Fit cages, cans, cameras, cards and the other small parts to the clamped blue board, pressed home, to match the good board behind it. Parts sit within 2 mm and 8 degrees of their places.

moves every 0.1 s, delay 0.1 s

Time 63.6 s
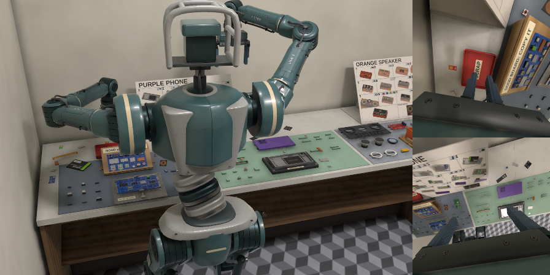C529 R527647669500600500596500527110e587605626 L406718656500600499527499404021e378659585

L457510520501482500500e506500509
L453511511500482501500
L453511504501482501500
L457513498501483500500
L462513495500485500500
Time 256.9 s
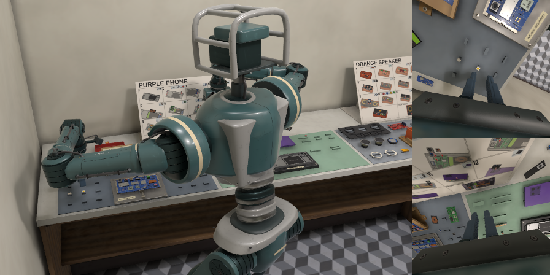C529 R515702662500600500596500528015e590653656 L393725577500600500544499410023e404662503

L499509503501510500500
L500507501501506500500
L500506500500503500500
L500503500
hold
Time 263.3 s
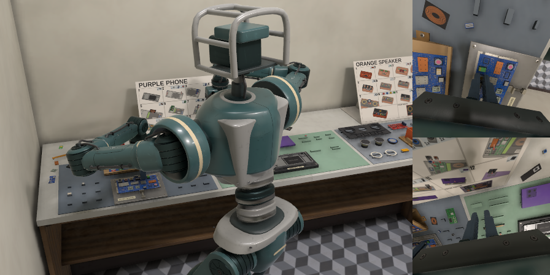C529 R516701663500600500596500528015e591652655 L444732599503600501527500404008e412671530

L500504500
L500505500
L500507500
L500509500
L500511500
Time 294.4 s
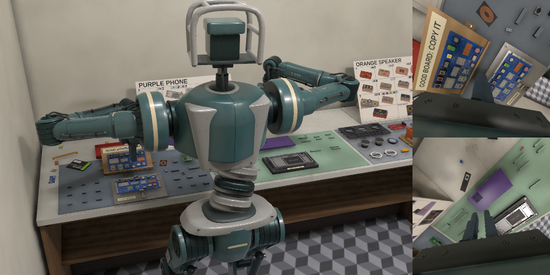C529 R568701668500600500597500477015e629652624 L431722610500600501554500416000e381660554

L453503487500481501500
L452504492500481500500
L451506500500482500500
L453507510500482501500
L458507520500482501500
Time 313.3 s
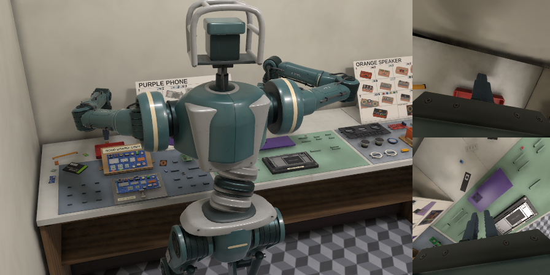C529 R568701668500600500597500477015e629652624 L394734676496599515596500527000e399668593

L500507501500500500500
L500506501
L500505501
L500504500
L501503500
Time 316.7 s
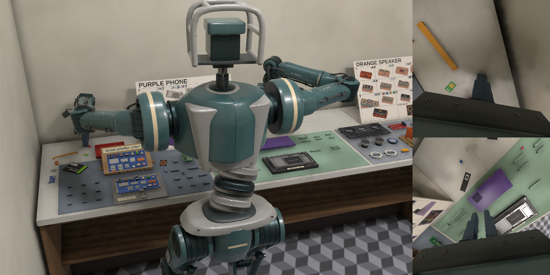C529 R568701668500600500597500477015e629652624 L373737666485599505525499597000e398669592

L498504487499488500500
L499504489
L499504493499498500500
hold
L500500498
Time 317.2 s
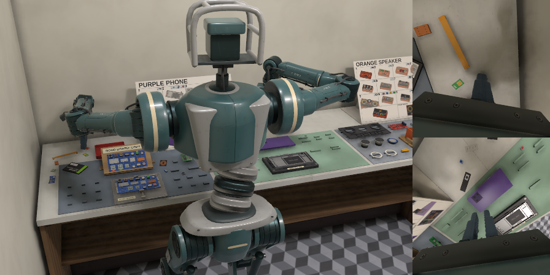C529 R568701668500600500597500477015e629652624 L372737661485599503511499599000e395669587

L500496498
L499489500500500500500
L500485501500500500519
L500488500
L500493500
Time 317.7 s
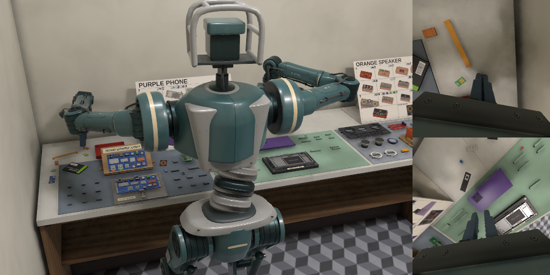C529 R568701668500600500597500477015e629652624 L372733661485599502511499599007e394667587

hold
hold
hold
L500498500500500500504
L500494499
L498489496500501499500
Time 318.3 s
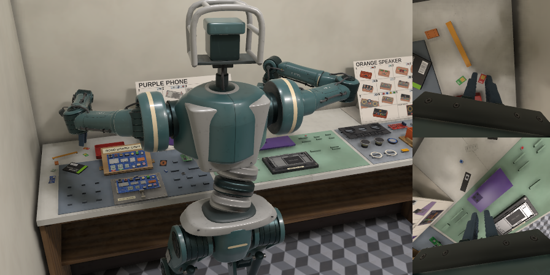C529 R568701668500600500597500477015e629652624 L372731661485599502511500599022e394667586

L496487492500501498500
L493485486500501498500e489490485
L491485479500502497500
L487488471499503497500
L484492464499503497500
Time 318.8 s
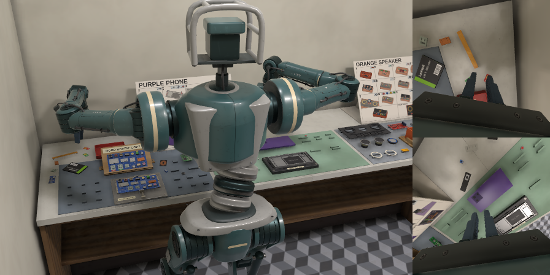C529 R568701668500600500597500477015e629652624 L369724655487599503513499599023e389663580

L481495460499503496500
L480498458499503496500
L480502457499503496500
L481505458499503496500
L483509462499502496500
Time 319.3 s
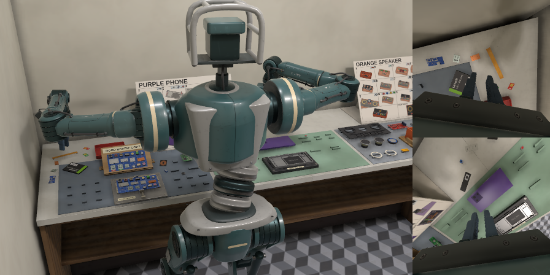C529 R568701668500600500597500477015e629652624 L360722634494600502519500598023e382660561

L485513468499502497500
L489516477499502497500
L493518485
L497515493499501499500
L499511498
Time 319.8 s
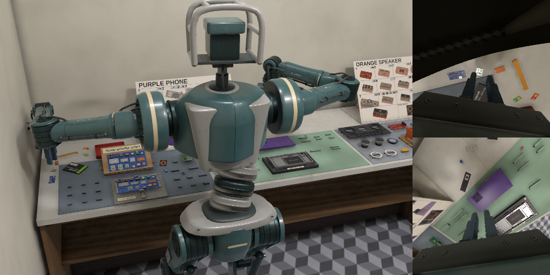C529 R568701668500600500597500477015e629652624 L353729619499600500523500597023e381660550

hold
L500502500
hold
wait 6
L499506500
L499511501
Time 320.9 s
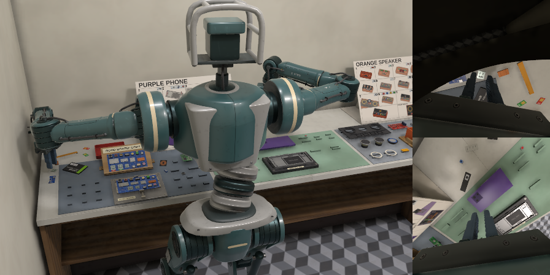C529 R568701668500600500597500477015e629652624 L352732619500600500523500597023e381661551

L499512501
L500508500
L500506500
L500505500
L500504500
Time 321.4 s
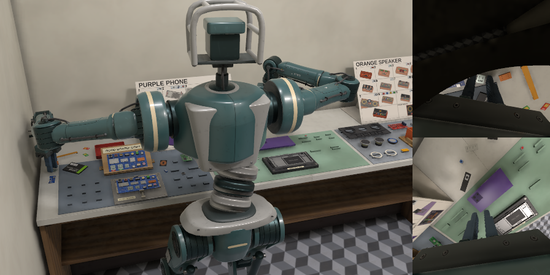C529 R568701668500600500597500477015e629652624 L352737619500600500523500597023e381663552

L500503500
hold
hold
hold
L500501500
L500500500
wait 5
L500499500
hold
hold
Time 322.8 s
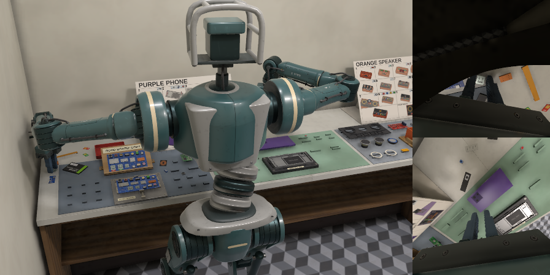C529 R568701668500600500597500477015e629652624 L352738619500600500523500597023e382663552

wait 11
L500501500
hold
hold
hold
hold
hold
hold
L500500500500500500492
hold
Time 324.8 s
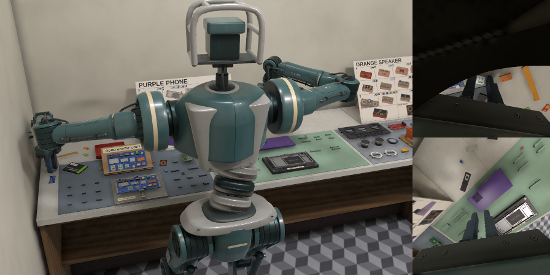C529 R568701668500600500597500477015e629652624 L352738619500600500523500597023e382663552

hold
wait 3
L500498500
L500496500
L502492500
L506490499
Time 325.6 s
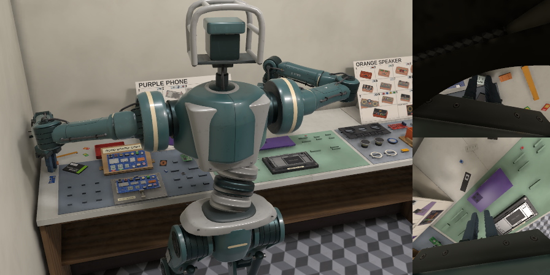C529 R568701668500600500597500477015e629652624 L352737619500600500523500597017e381663552

L513488497
L520488495
L526490494
L527493493
L517496495
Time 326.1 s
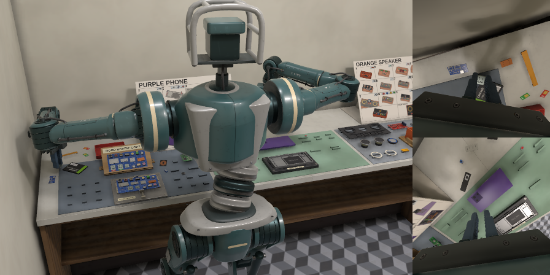C529 R568701668500600500597500477015e629652624 L360731617500600500523500597017e381659546

L506499498
L500501500500500499500
hold
hold
L500499500
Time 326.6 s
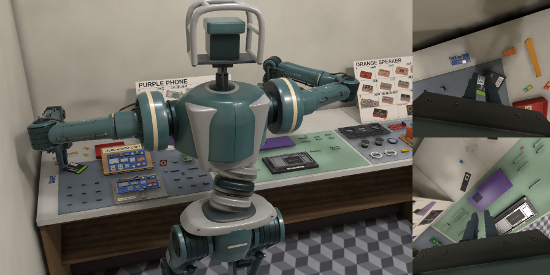C529 R568701668500600500597500477015e629652624 L365730616500600500523500597017e380658544

R500495500e500496500 L500495500e499491500
R500487500e500489500 L500487500e500484500
R500479500e500481500 L500478500e500480499
R500475500e500477500 L500475500e500478499
R500477500e500479500 L500477500e500479500
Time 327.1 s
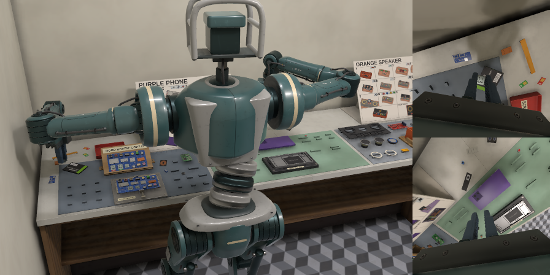C529 R568693668500600500597500477015e629645624 L365722616500600500523500597017e380650544

R500479500e500480500 L500480500e500479500
R500484500e500480500 L500485500e500480501
R500492500e500487499 L500492501e500487501
hold
R500500500 L500499500
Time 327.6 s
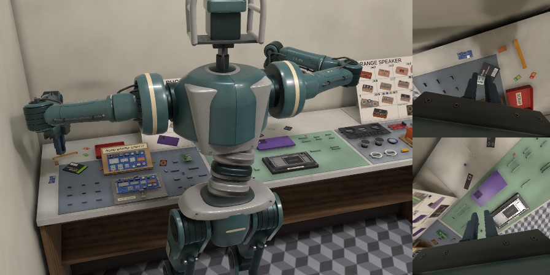C529 R568686668500600500597500477015e629638624 L365716616500600500523500597017e380643544

R500498500 L500497500
R500496500e500496500 L500496500e500497499
R500496500e500495500 L500496500e500495500
R500496500e500495500 L500496500e500495500
R500496500e500496500 L500496500e500496500
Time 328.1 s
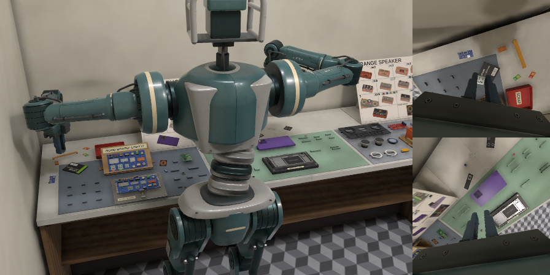C529 R568685668500600500597500477015e629636624 L365714616500600500523500597017e380641544

R500495500e500495500 L500496500e500495500
R500495500e500495500 L500495500e500494500
R500495500e500495500 L500495500
R500496500e500496500 L500496500e500496500
R500496500e500496500 L500496500e500496500
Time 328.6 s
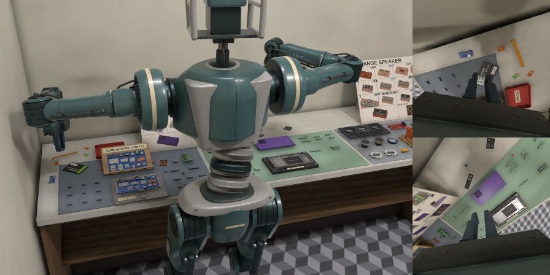C529 R568682668500600500597500477015e629634624 L365712616500600500523500597017e380639544

R500497500e500496500 L500496500
R500497500 L500497500
R500498500 L500498500
hold
R500499500e500499500 Le500499500
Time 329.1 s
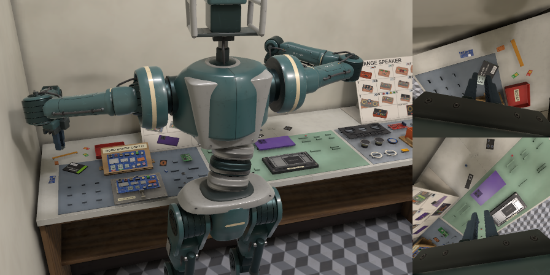C529 R568681668500600500597500477015e629632624 L365710616500600500523500597017e380637544

hold
hold
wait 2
L502500498500501500500
L505501497500503500500
L509503495500505500500
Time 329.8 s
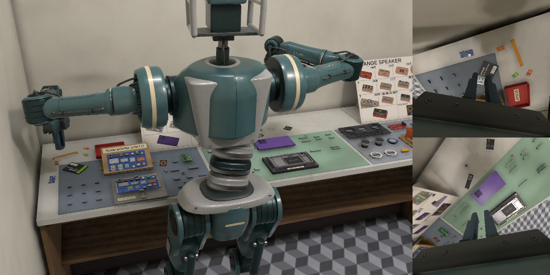C529 R568681668500600500597500477015e629632624 L365710616500600500524500597017e380637544

L514505493500507500500
L520506489500509500500
L525506487500511500500
L530507484500514500500
L534508481500517500500
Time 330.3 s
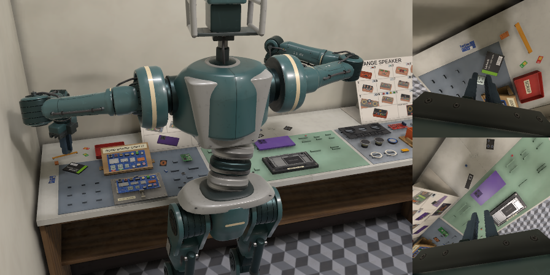C529 R568681668500600500597500477015e629632624 L375713610500600500540500592017e380635538

L538509479500518499500
L540509479500519499500
L541508479500519500500
L541508478500519500500
L541509478500519499500
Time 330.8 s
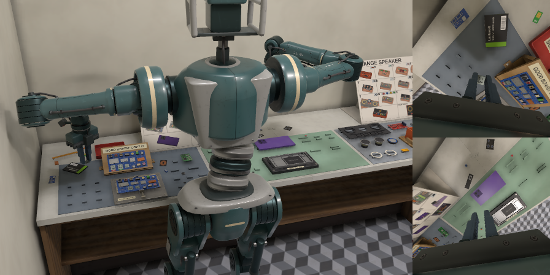C529 R568681668500600500597500477015e629632624 L394717600500600500566500575017e381633532

L540509478500519499500
L541509478500519500500
L540509479500519500500
L537511481500518500500
L532512483500516500500
